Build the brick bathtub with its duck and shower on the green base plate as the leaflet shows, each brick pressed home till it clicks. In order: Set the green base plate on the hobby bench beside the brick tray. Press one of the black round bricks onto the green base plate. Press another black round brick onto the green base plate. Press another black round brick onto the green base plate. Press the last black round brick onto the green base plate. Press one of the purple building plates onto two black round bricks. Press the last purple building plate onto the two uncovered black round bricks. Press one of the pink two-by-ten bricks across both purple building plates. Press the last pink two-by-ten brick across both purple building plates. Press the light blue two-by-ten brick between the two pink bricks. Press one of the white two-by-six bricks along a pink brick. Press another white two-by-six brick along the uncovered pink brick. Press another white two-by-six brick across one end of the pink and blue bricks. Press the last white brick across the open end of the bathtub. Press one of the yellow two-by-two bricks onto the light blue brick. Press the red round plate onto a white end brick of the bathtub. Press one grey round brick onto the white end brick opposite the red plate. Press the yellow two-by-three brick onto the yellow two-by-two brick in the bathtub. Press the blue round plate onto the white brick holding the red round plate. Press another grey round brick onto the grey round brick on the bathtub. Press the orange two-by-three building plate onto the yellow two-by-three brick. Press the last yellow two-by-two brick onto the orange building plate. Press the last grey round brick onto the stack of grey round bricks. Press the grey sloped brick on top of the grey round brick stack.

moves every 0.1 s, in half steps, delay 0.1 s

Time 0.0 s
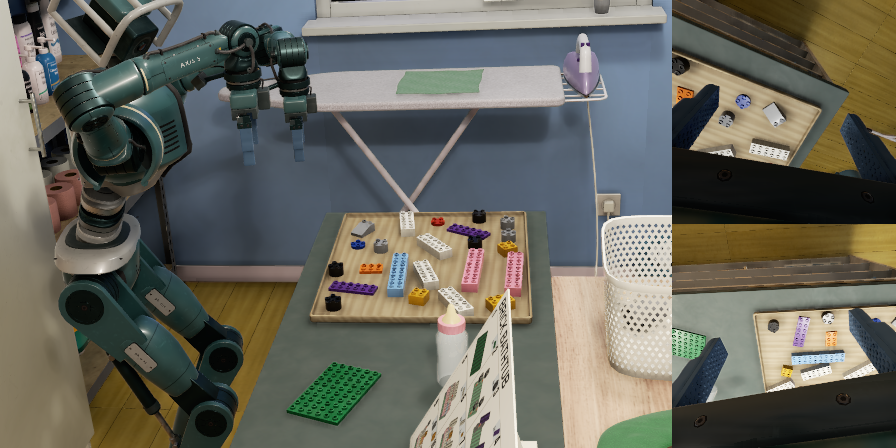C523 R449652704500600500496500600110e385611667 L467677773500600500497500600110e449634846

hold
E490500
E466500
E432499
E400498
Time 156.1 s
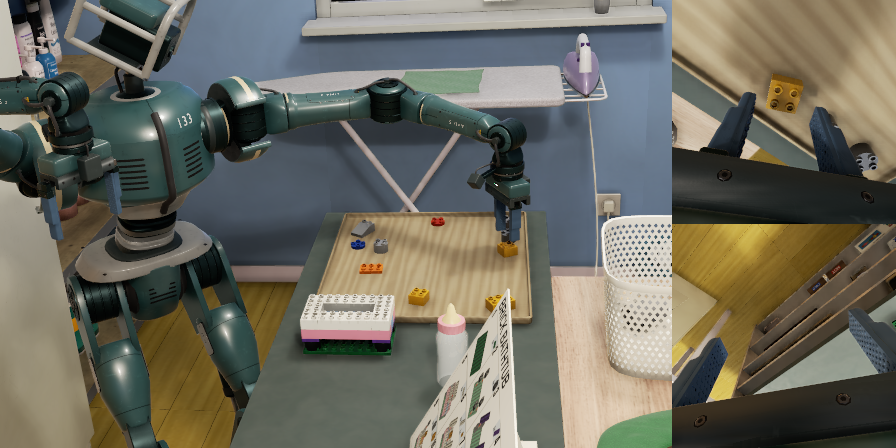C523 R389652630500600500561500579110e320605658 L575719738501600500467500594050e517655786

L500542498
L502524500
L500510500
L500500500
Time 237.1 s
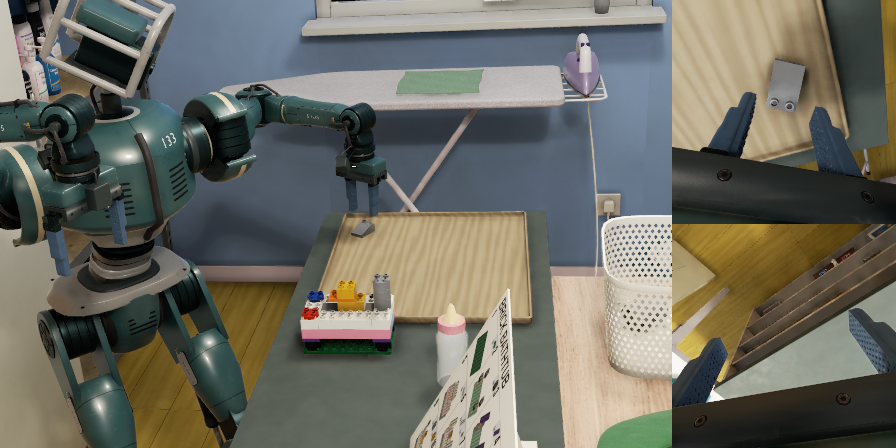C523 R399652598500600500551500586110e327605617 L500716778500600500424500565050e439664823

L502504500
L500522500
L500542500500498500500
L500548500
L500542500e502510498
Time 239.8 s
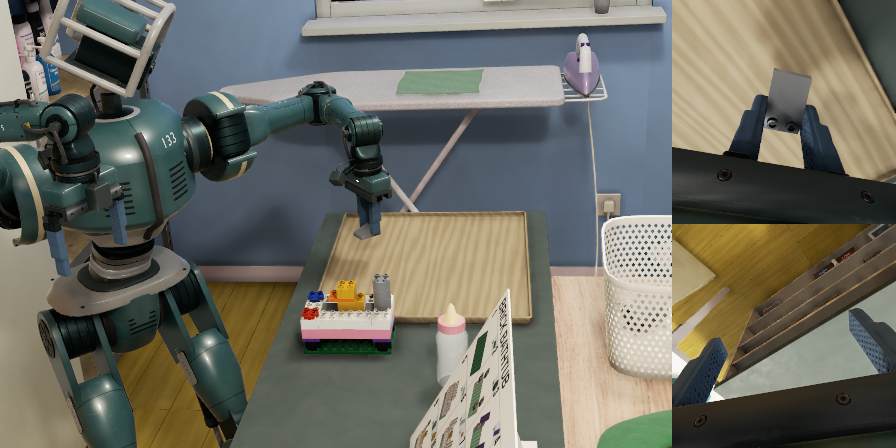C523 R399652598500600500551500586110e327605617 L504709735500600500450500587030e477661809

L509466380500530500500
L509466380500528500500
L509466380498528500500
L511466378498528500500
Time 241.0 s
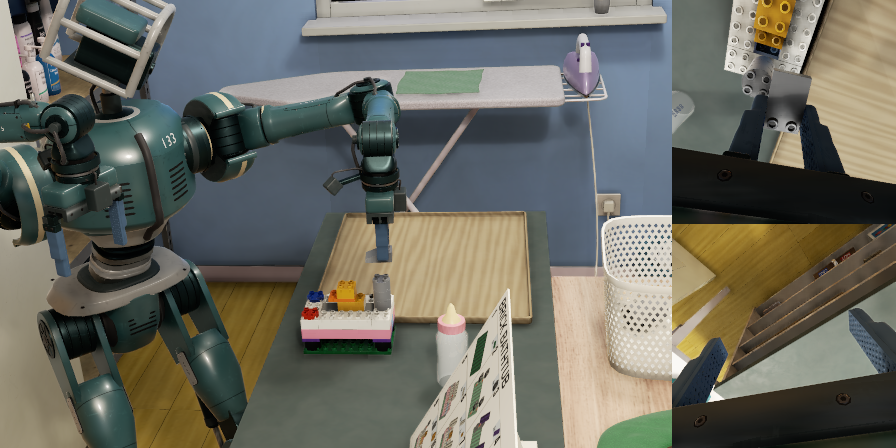C523 R399652597500600500551500586110e327605617 L508689661500600500509500600030e508641739

L504526472
L502520488500502500500
L500508496500502500500
hold
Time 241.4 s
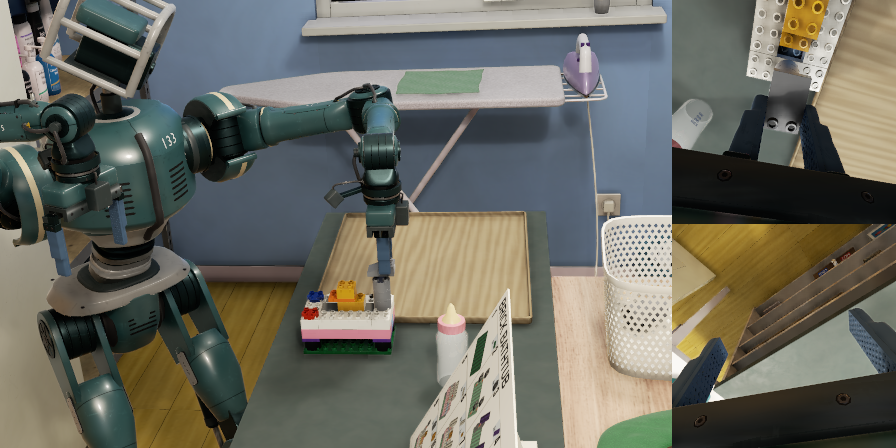C523 R399652597500600500551500586110e327605617 L509693656500600500513500599030e508642732

hold
L496502502
L492502502
L488504502
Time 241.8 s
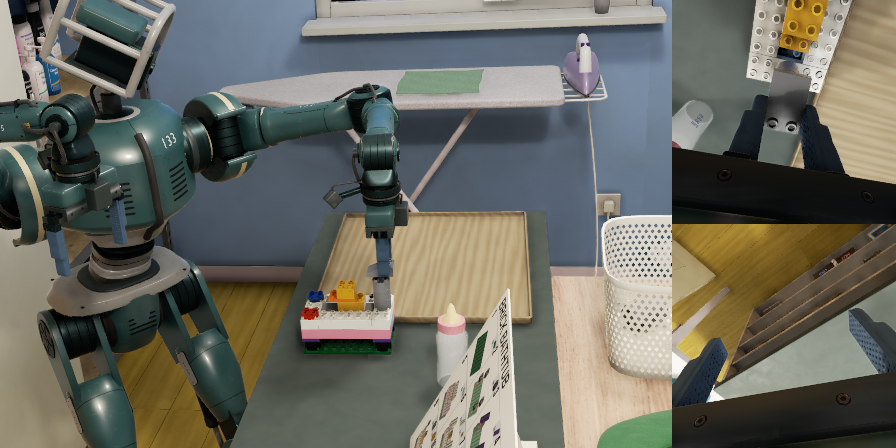C523 R399652598500600500551500586110e327605617 L508693656500600500513500599030e508643732

L488504502
L494506502
L498510502
L500516502
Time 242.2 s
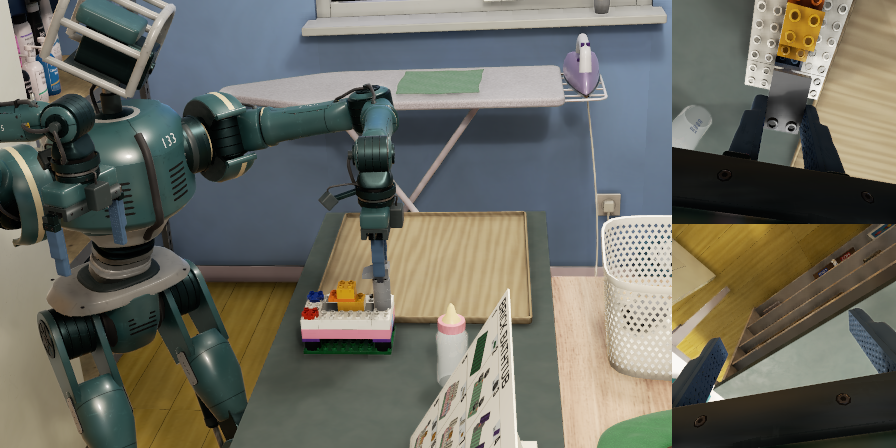C523 R399652598500600500551500586110e327605617 L506694656500600500513500599030e508643732

L500520502
L500522504502500500500
L500526504504500502500
L500524504
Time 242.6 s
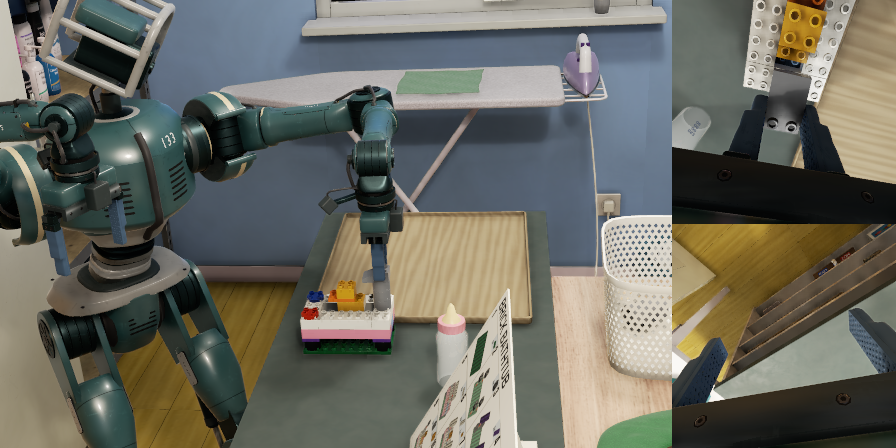C523 R399652598500600500551500586110e327605617 L506696656501600499513501599030e508644733

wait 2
L500512502502500500500
L500502500500500500500
L500500500
L500500500500500500511
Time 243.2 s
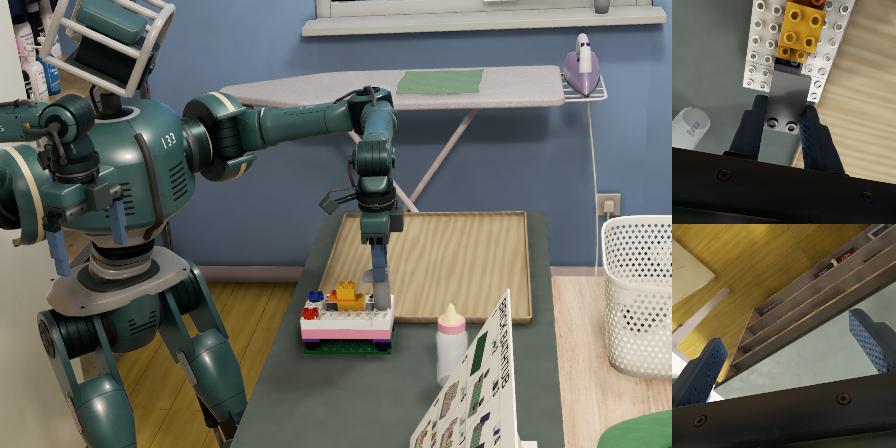C523 R399652598500600500551500586110e327605617 L506696656500600500513500599030e508644732

hold
hold
hold
L500496500
L500478500
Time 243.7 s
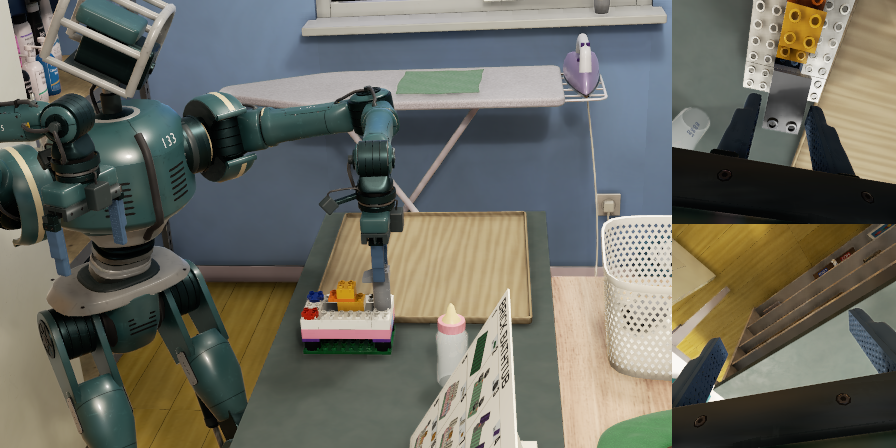C523 R399652598500600500551500586110e327605617 L506696656500600500513500599041e508644732

L496456500
L484438502
L472432504500500500529
L460434504
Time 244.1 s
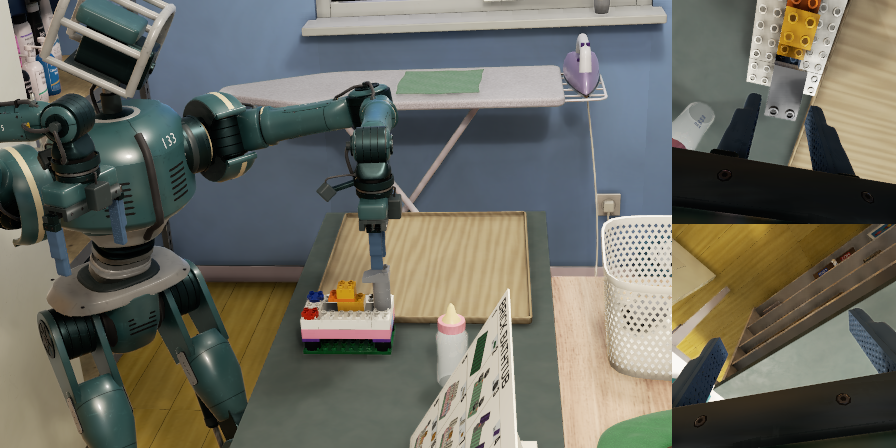C523 R399652598500600500551500586110e327605617 L505688656500600500513500599041e507641732

L454442505e492468498
L458454504e492470498
L466466504
L480482502
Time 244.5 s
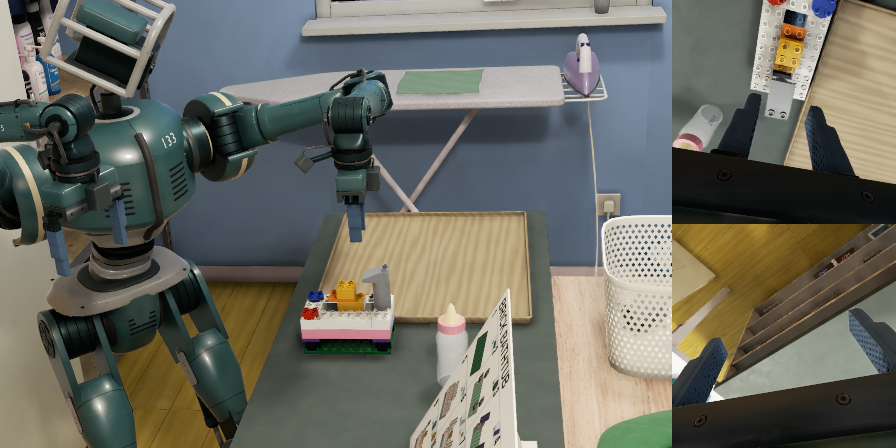C523 R399652598500600500551500586110e327605617 L496676657501600499513500599045e506635732

hold
hold
hold
hold
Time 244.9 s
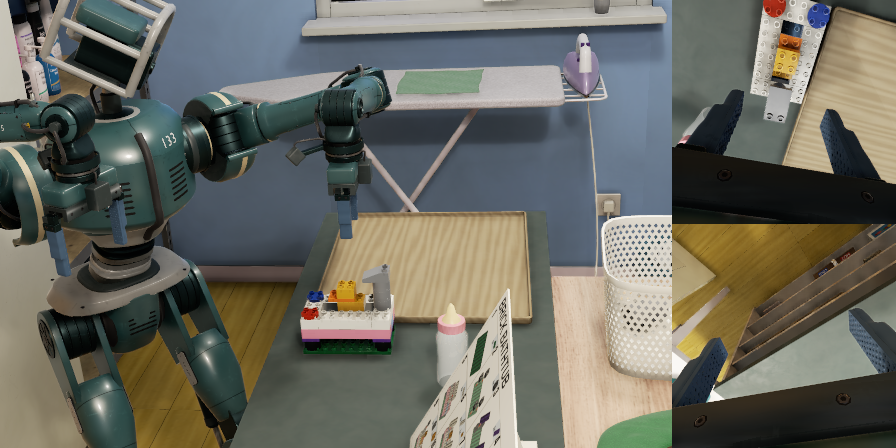C523 R399652598500600500551500586110e327605617 L494673658501600500513500599070e505633732

hold
hold
hold
hold
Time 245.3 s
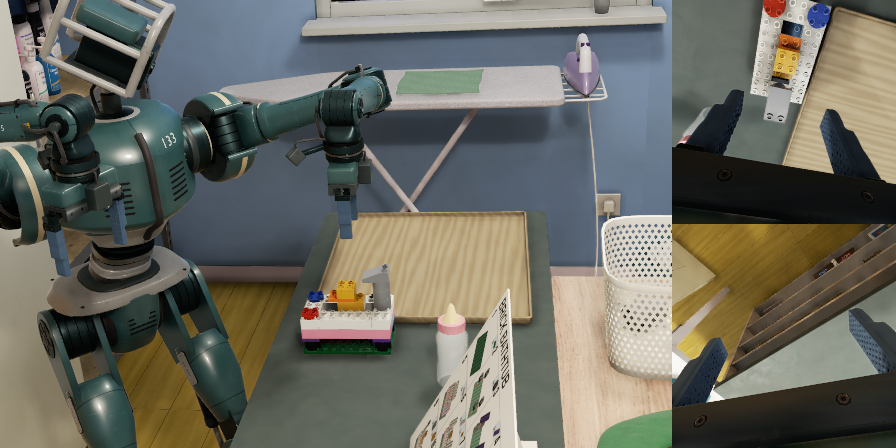C523 R399652598500600500551500586110e327605617 L494673658500600500513500599070e505633732

hold
hold
hold
hold
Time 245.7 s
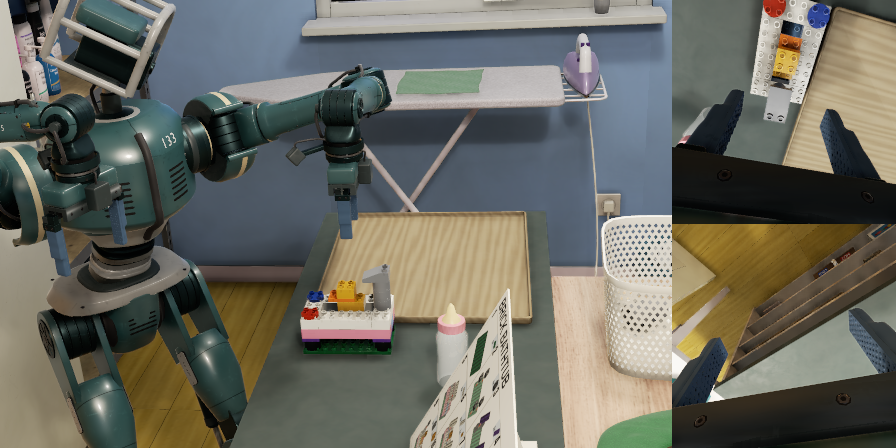C523 R399652598500600500551500586110e327605617 L494673658500600500513500599070e506633732

done
